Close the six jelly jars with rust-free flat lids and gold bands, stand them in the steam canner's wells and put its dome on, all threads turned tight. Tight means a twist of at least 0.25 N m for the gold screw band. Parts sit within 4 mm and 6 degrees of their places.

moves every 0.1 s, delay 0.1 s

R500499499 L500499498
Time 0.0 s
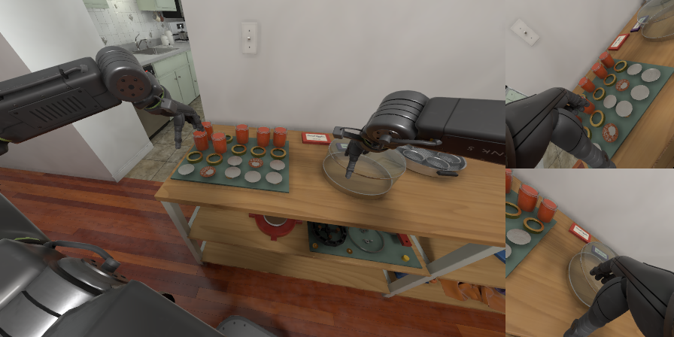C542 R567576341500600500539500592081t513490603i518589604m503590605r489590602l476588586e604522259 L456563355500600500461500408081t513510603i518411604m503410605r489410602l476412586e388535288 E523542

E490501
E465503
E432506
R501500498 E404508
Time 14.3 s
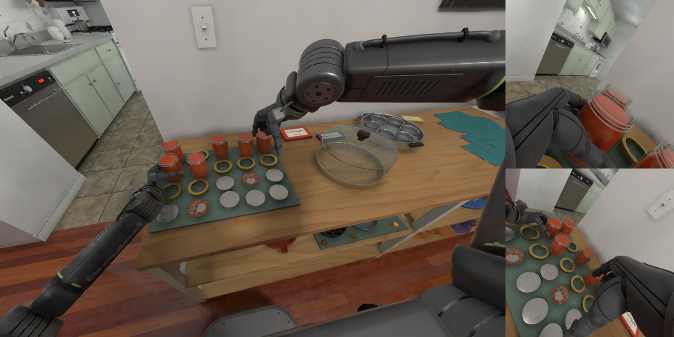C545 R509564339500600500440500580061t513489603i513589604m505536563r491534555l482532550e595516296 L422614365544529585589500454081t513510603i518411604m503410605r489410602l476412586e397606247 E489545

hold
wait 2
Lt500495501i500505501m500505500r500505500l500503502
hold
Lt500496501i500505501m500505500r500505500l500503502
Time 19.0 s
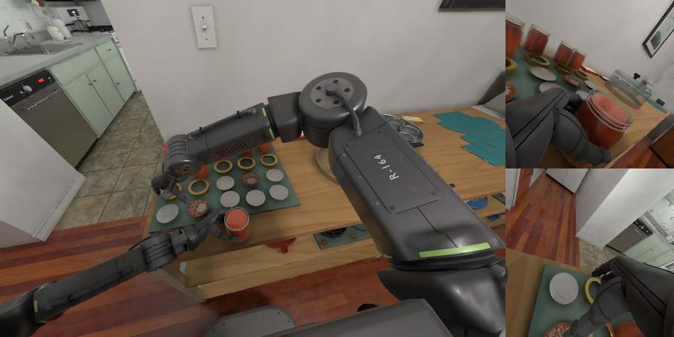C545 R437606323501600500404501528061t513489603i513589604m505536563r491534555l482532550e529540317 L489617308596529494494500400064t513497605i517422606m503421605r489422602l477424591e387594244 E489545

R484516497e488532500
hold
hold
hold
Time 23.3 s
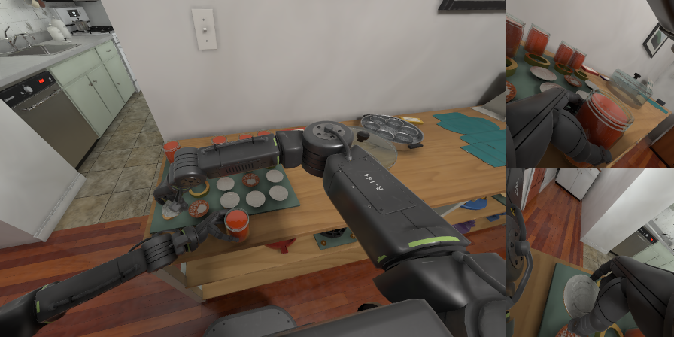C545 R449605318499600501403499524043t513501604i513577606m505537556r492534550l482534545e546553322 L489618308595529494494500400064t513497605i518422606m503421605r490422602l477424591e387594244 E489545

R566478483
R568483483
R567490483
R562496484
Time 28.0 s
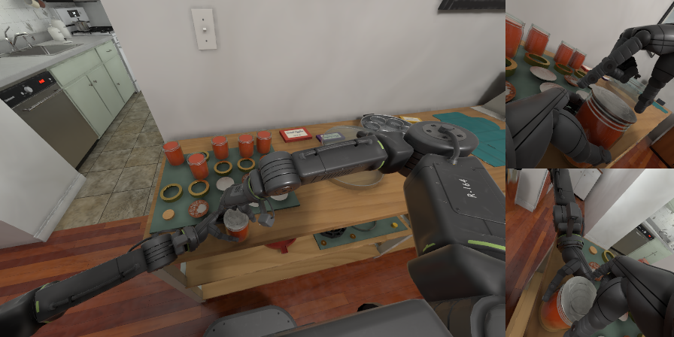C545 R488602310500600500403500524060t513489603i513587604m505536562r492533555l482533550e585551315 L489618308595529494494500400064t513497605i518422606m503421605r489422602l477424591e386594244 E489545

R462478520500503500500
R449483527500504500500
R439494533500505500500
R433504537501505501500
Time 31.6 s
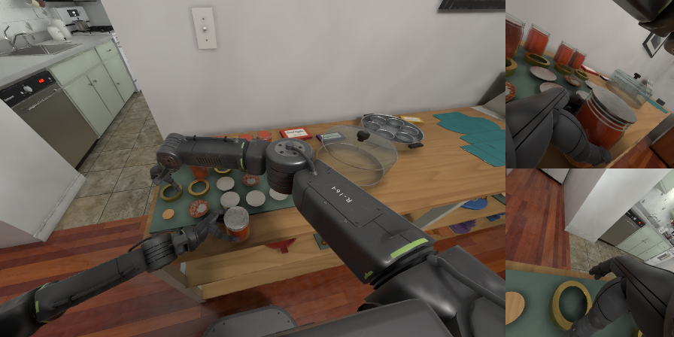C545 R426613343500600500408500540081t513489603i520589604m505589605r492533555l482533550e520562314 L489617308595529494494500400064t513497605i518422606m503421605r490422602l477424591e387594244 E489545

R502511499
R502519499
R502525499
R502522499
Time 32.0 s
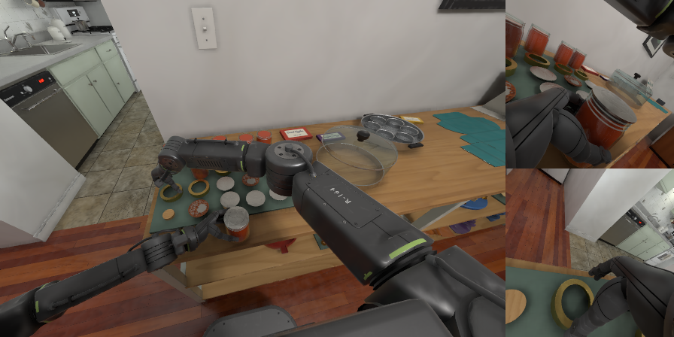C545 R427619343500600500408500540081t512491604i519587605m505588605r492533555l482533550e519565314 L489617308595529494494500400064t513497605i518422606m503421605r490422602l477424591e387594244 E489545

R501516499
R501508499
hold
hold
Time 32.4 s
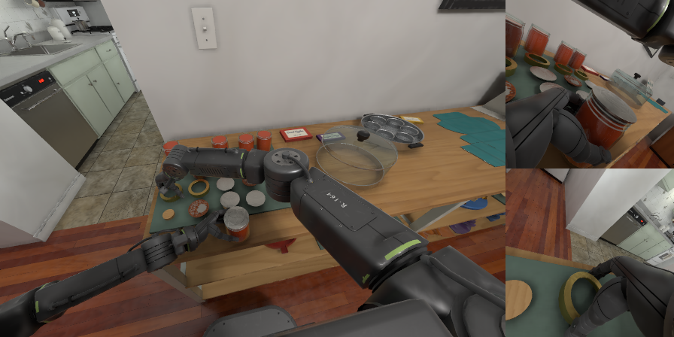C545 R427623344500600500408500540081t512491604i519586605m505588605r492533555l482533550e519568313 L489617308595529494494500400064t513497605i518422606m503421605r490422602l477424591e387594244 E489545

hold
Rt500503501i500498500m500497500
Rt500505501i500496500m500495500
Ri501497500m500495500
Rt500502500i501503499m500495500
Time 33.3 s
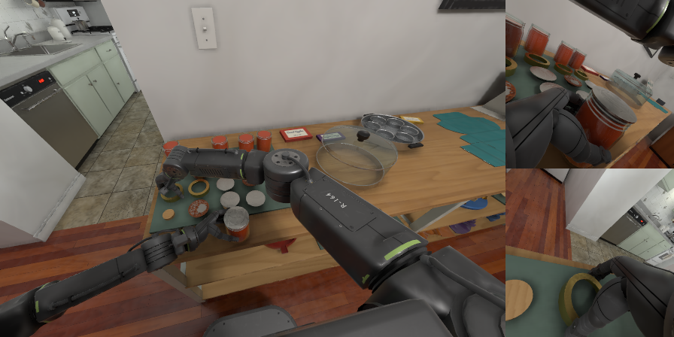C545 R427623343500600500408500540078t512492604i520586605m505579605r492533555l482533550e519568313 L489617308595529494494500400064t513497605i518422606m503421605r489422602l477424591e387594244 E489545

Rt501530502i499488503m500490500r500500498l500500498
Rt502541499i499482503m500484498r500500497
Rt501535498i499485502m500479497l501500498
Rm500478497r500500498l501501498
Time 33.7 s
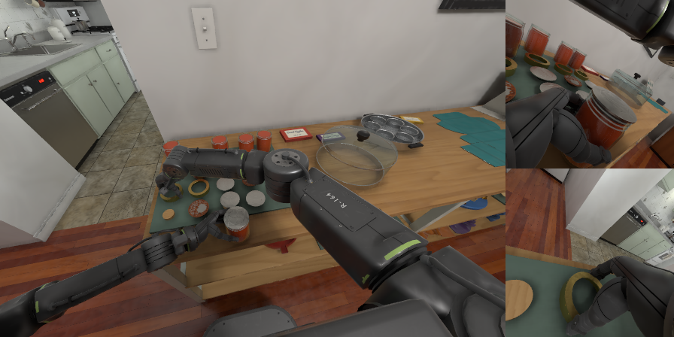C545 R427623343500600500408500540069t513500606i520582607m505581605r492533553l482533548e519568313 L489617308595529494494500400064t513497605i518422606m503421605r489422602l477424591e387594244 E489545

Rt500533498r500500498
Rr500500498l500500498
R501499499r500500498l500500498
R501495499500499500500
R502488499500496500500r500500498l500500498
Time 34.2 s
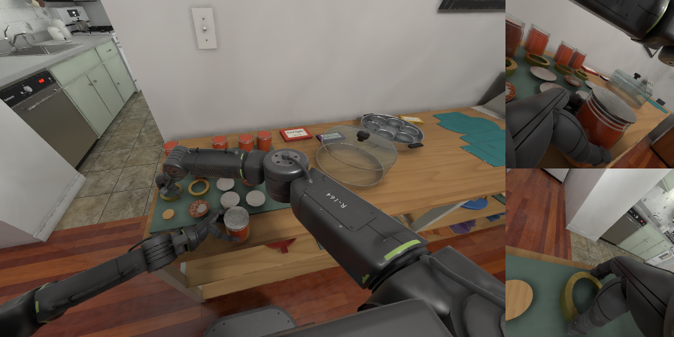C545 R427623343500600500408500540069t513499605i520581607m505581605r492533550l482533545e519568313 L489617308595529494494500400064t513497605i518422606m503421605r489422602l477424591e387594244 E489545

R505475497500489500500
R510462495500480500500
R518450491500469500500r500501499l500501499
R526445486499458500500e521480510 L501500499500501500500
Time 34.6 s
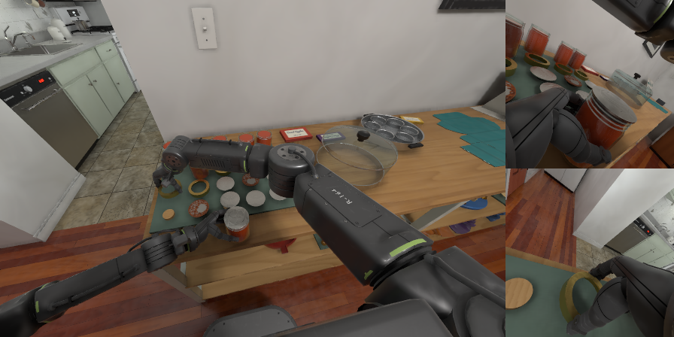C545 R430610341501600501401500515069t513500605i520581607m505581605r492534548l482534543e523564316 L489617308595529494494500400064t513497605i518422606m503421605r489422602l477424591e387594244 E489545

R535448480499449500500e521479510 L501500499500502500500
R542456476499444500500e519484508 L501500499500504500500
R548467473499442500500r499501499l500501500e520487506 L501500500500508500500
R551476471499441500500e518483505 L502499501500512500500
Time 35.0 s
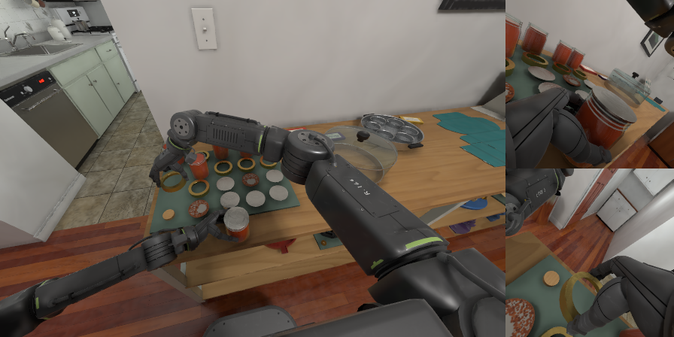C545 R444597334500600501412501452069t513500605i520581607m505581605r492535548l482535543e531558319 L489618308595529488488501401064t513497605i518422606m503421605r489422602l477424591e386591247 E489545

R553485470499441500500e515474504 L502499502500515500500e496473526
R554491468499440500500e511454501 L501500502500517500500e502453547
R556496467498440499500e504432494 L501500501499520501500
R558500467498441499500e492414482 L499500503500521501500
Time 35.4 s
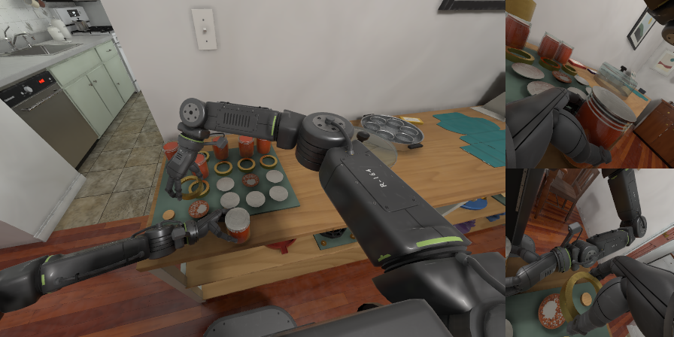C545 R462594322499600502466501406069t513500605i520581607m505581605r491535547l482535543e537544320 L490618308591528469468500405064t513498605i518422606m503421605r489422603l477424591e386578260 E489545

R561504468498444498500e485414472 L498500505500518502500
R563507470499448499500e487430471 L499500503500516501500
R558510472499456498500e497457480 L500499502500512501500t500465494i499518499r501506500
R550511476499464498500 L501500501500509501500
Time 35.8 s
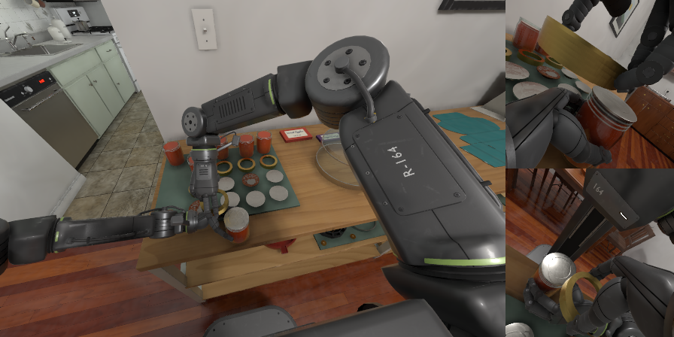C545 R480596313499600501520501402069t513500605i520581607m505581605r491535547l482535543e534519312 L489618308584529455453500412064t513498605i518422606m503421605r489422603l477424591e390566273 E489545

R535511483499475498500
R522508489499485499500e508504504
R511505494
R505502497500497500500
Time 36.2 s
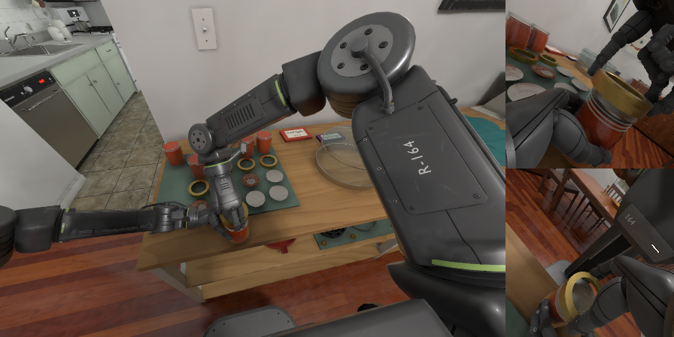C545 R489599309499600500541500409069t513500605i520581607m505581605r491535547l482535543e537517312 L489618309582529451449500414063t513498605i517423605m503421605r490422602l477424591e392564275 E489545

R502501499500499499500
R501500499
hold
hold
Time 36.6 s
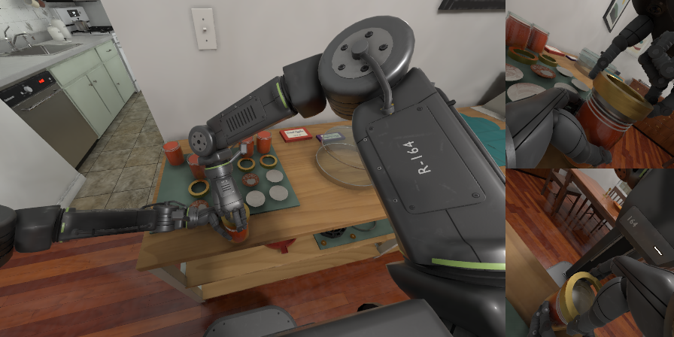C545 R489600309500600500542500409069t513500605i520581607m505581605r491535547l482535543e537518312 L489618309582529451449500414063t513498605i517422605m503421605r490422602l477424591e392564275 E489545

R501501499
R501503499e502506504
R501506499e504510506
R502507499e504511506
R501507499t500532498r500501499e503510505
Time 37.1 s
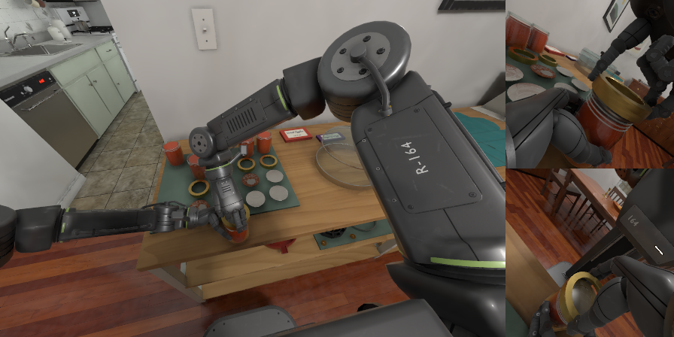C545 R489602308500600500542500409069t513500605i520581607m505581605r491535547l482535543e538520313 L489618308582529451449500414063t513498605i517422605m503421605r490422602l477424591e392564275 E489545

R501506499e503510505
R501506499e503510505
R501505499
hold
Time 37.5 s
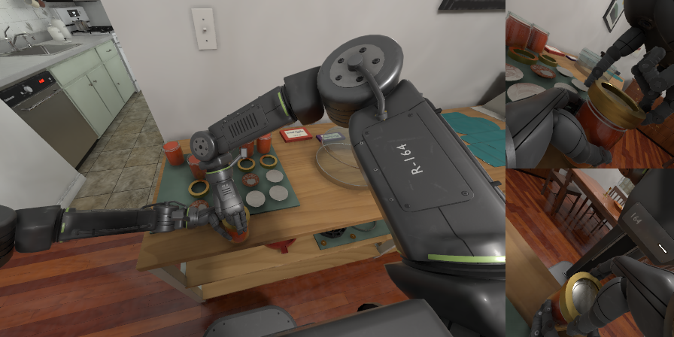C545 R490603308501600500542500409069t512499605i520581607m505580605r491536547l482535543e539523315 L489618308582529451449500414063t513498605i517423605m503421605r490422602l477424591e392564275 E489545

R501499499 L501499499
hold
hold
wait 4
Le499507497
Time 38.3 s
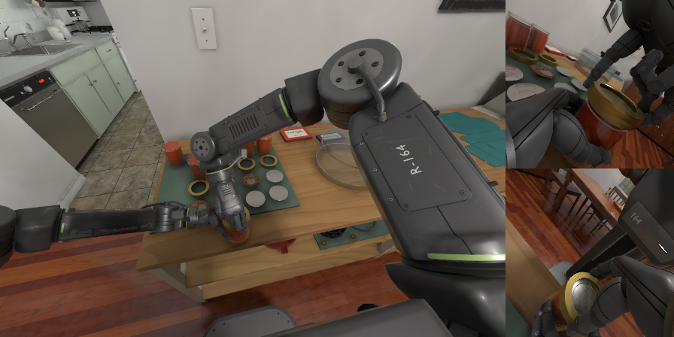C545 R490603308501600500542499409069t512499605i520581607m505580605r491536547l482535543e539523315 L489618308582529451449500414063t513498605i517422605m503421605r490422602l477424591e392564274 E489545

Le497513493
Le496518490
R501500499501505501500 L501499499500498500500
R501500499501513501500e515511507 L500499499500495500500
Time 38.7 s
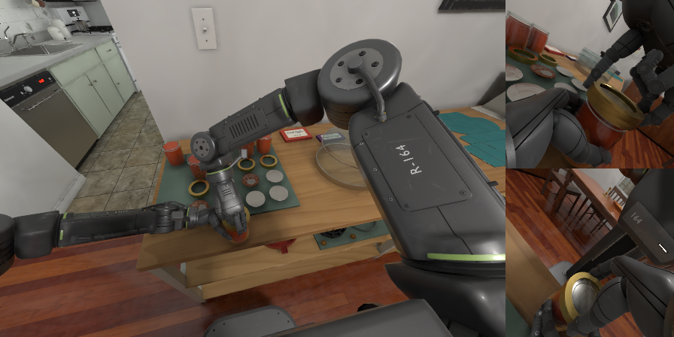C545 R490603308500600500541500409069t512499605i520581607m505580605r491536547l482535543e539523315 L489618308582530452449500414063t512498604i517422605m503421605r490422602l477424591e390569271 E489545

R501501499501526501500e531520511 L500499498500490500500
R501501499500541501500e543524512 L500500498500484500500
R502501499500554500500e555524509 L501500497500479500500
R502501499500563500500e564528505 L501499496500476499500
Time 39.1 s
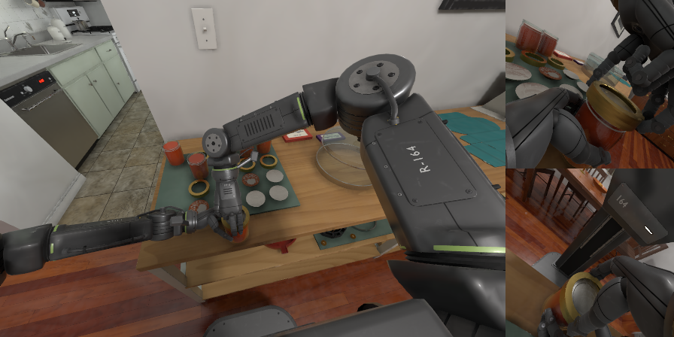C545 R489604308500600500500500400069t511499605i520581607m505580605r491536547l482535543e552530318 L489618308589530466464500407063t512498604i517423605m503422606r490422602l477424591e386574264 E489545

R502501499500568501500 L501500495500474499500
R502501499500571501500e558507491 L501500495500474500500
R501501498500562501500 L500500495500477500500
R500501498500546502500t503533499i497487502m501479498 L500500496500482500500
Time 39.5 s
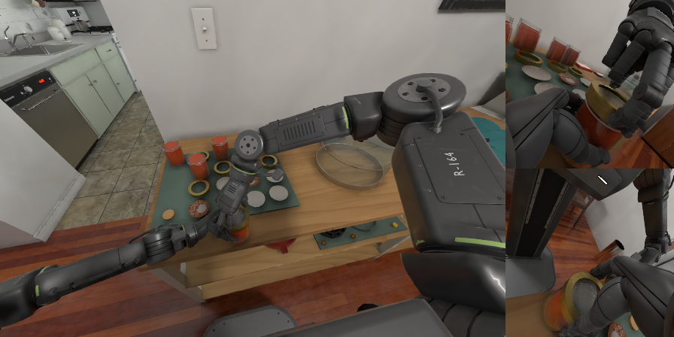C545 R489604308501600500423501436069t511499605i520581607m505580605r491536547l482535543e572533317 L489618308595530495495500400063t511497604i517422605m503421606r489422602l477424591e385592246 E489545

R500500499500533502500 L500500497500486499500
R501500499500526501500 L500500498500489499500
R501500499500524500500 L501500498501490499500
R501501499500524499500 L501500498501490500500
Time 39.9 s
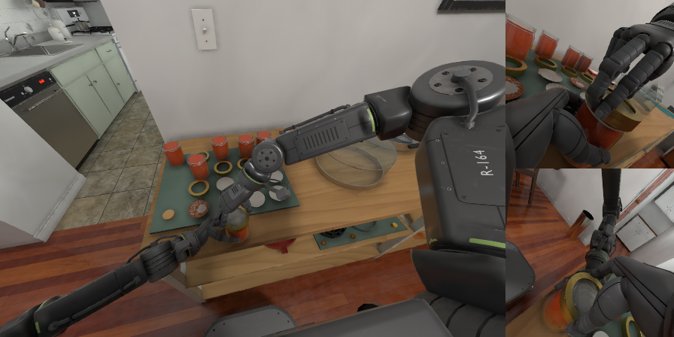C545 R489604308499600500408499461070t512499605i519582607m506580605r491536547l482535543e575527313 L488618308595530506506500400063t512498604i517422605m503421606r489422602l477424591e389601237 E489545

R500501499500524499500e481460487 L501499498500490500500
R500501499501523499500 L501499498500490500500
R501501500501524499500 L501499498500491499500
R502500500501521499500 L501500498501491499500t503465494i500518500r500506501
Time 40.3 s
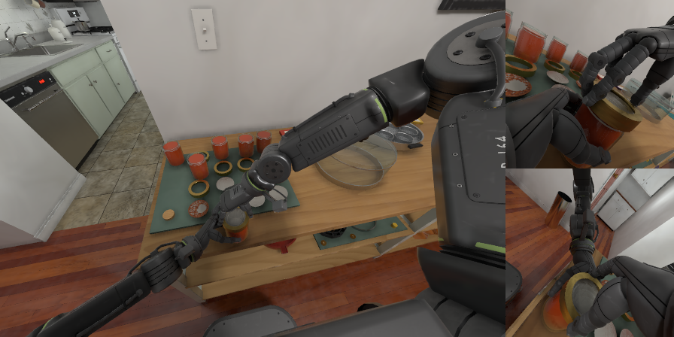C545 R489604308499600500400499492070t512498605i519581607m506580605r491536547l482535543e567512308 L488618308594530518518500402063t512498604i517422605m503421606r489422602l477424591e394607230 E489545

R502500500500514500500 L501500498501491499500
L501499498500490500500e516515484
L501499499500492500500
hold
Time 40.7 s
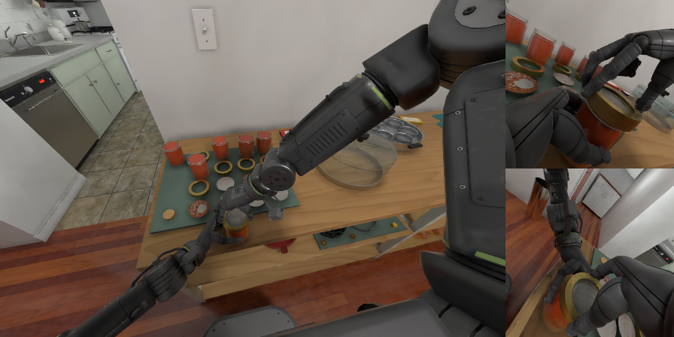C545 R489604308499600500400499500070t512498605i519581607m506580605r491536547l482535543e561504304 L489618308592530526527500404063t513497604i517422605m503421606r489422603l477424591e399612225 E489545

hold
hold
hold
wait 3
Re502502502
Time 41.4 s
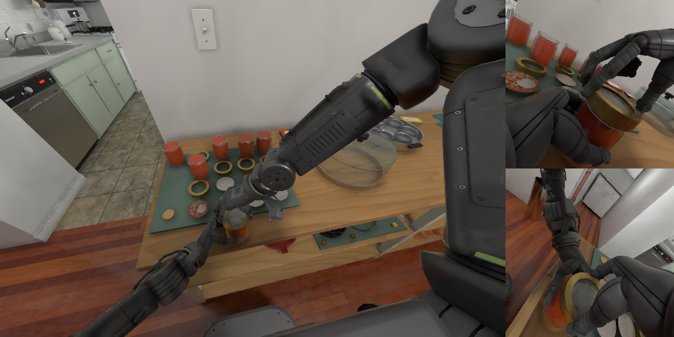C545 R489604308499600500400499500070t512498605i519581607m506580605r491536547l482535543e560504304 L489618308591529528529500404063t513497604i517422605m503421606r489422603l477424591e400613224 E489545

Re507507505
R501501497500503498500e518517510 L500499499500499500500
R501501498500510499500e531531516 L500499499500497500500
R501502499501519499500 L501499499500493500500
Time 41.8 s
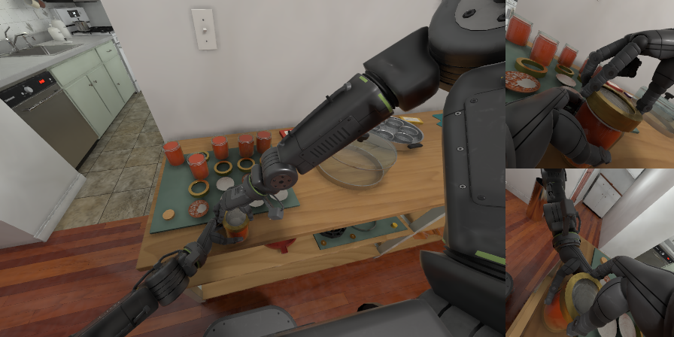C545 R489604307500600499400500501070t511499605i518581607m505580605r491536547l482535543e566509307 L489618308591529528530500404063t512498604i518423605m503421606r489422603l477424591e401613223 E489545

R501502501501533500500t506532499i500486502m500479498 L501500498500489500500
R501502501501545500500e521552519 L501499498500485500500
R501501501502555500500 L502499497500481500500
R500501500501561500500e471522517 L502499497500478500500
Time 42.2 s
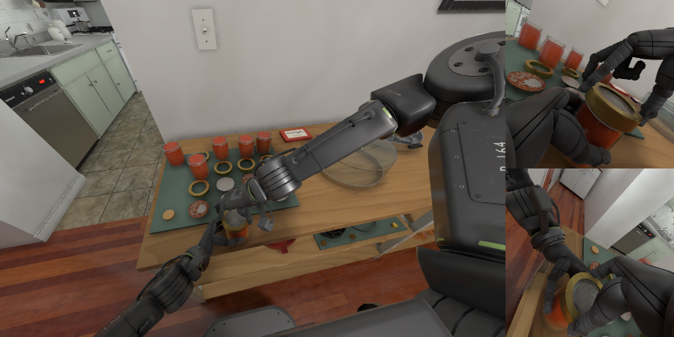C545 R489604308500600500412500547069t513499605i520582607m506580605r491536547l482535543e574525313 L489618308585530543544500410063t512498604i517422605m503421606r489422603l477424591e410619216 E489545

R499501499501564500500e447501514 L501499497500477499500
R499501499501565500500e424475502 L501499497500476499500
R499501498501565500500e411456486 L502499497500476500500
R500501498502565499500e408448471 L502500497500476500500
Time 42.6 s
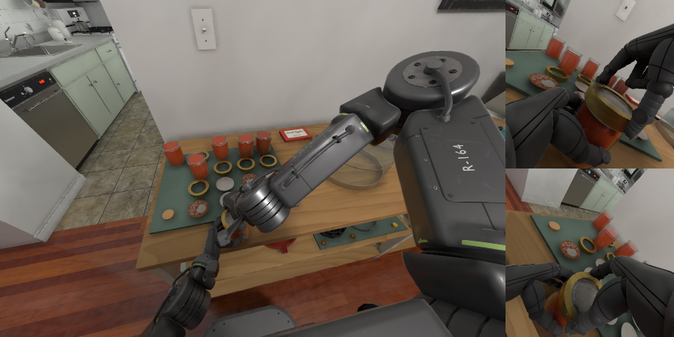C545 R488605308499600500460500592069t514499605i520581607m505580606r491536547l482535543e553521315 L488618308573529562565500424063t512498604i517422605m503421606r489422603l477424591e430625204 E489545

R500501499502565499500t501532499m499479498e418461467 L503500497500477500500r500504500e556503481
R501501500501565499500 L503500498500477500500e546502491
R501501500501565499500e453498485 L504500499500477500500e538502499
R501501500500563499500e461501486 L504499499500478500500e534501503
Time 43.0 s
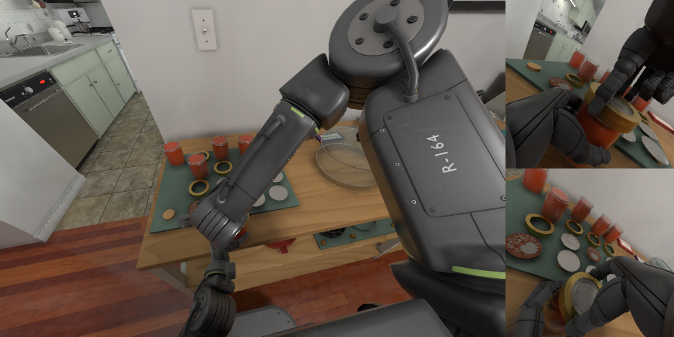C545 R489605309500600502535498593069t514498605i520581607m504579606r491536547l482535543e530512307 L489618308553530579583500444063t513498604i518422605m503421606r489422603l477424591e448626200 E489545

R501501499500557499500t500533499i499487502e467499485 L503499498501480500500e532500503
R500501498500549499500e475499487 L502499498501483499500
R500501498500539500500e480497488 L502499498500486499500m500510499r501505500
R500501499500530500500e481493485 L502499499500490500500
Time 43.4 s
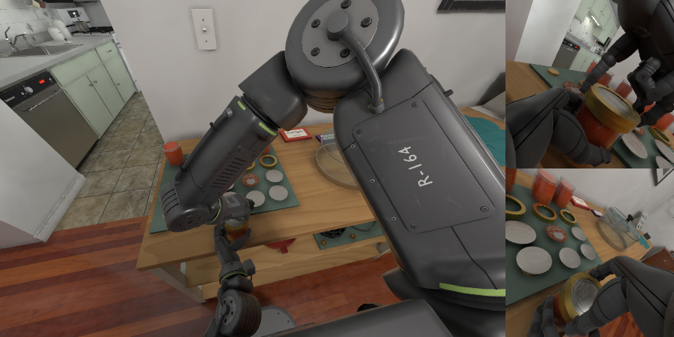C545 R489605309502600502588498548069t513498605i520581607m504579606r491536547l482535543e521511302 L489618308532529590594500467063t513498604i518422605m503421606r489422603l477424591e458626201 E489545

R501501499500522500500e484492484 L502499499500493500500e510500505
R501500498500515500500e487494486 L501499499500495500500
R501501498499509500500
Rt509533499
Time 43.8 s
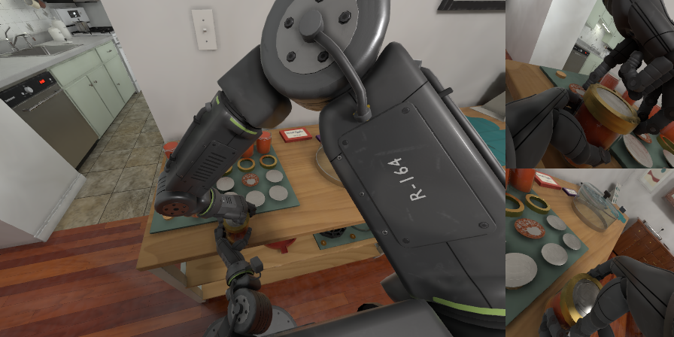C545 R489605309502600502595498530069t506498605i522580607m506580606r491536547l482535543e517509297 L489618308527530592596500472063t512497604i518422605m503421606r490421602l477424591e460626202 E489545

Rt512533499i496488501
hold
Rt514533499 Lt505465495r500506500
Rt515534499i495488501 L500500500t504468496i499517500m500510499
